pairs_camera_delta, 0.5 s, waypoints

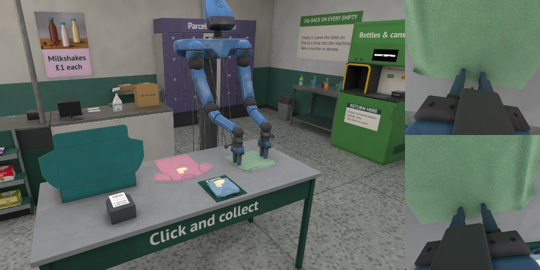R 241 192 1863, 0 94 34, 47 30 -83, 39. L 450 153 1965, 1 94 34, -46 -30 83, 33. Base. Camera 830, -1 -94 -34

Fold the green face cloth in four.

R: position x=+0 y=+1 z=+0 grip=-13 | L: position x=+0 y=+1 z=+0 rotation rx=+0.0 ry=+0.1 rz=+0.2 grip=-6 | base forward=+0 left=+0 turn_left=+0.0
